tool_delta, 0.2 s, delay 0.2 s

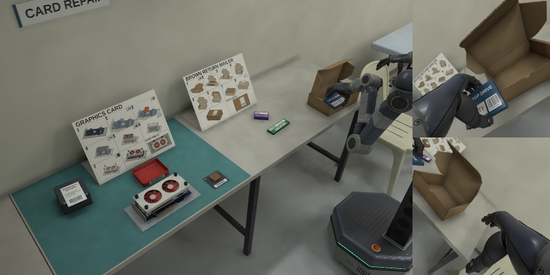R 1027 1018 1829, -19 97 13, -81 -23 55, 96, tips 15 -12 123, 21 106 124, 4 106 125, -13 106 122, -28 105 102. L 686 1052 1607, -11 98 14, 60 18 -78, 72, tips 15 -5 125, 21 -92 126, 4 -92 125, -12 -92 121, -27 -89 109. Base. Camera 1988, 0 63 78, 100 0 0

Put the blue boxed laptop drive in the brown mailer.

R499500500500500500500t499501500i500500500m500500499r500500500l500500500 L542504500500503515485t499471497i500516500m500508500r500506500l500500500
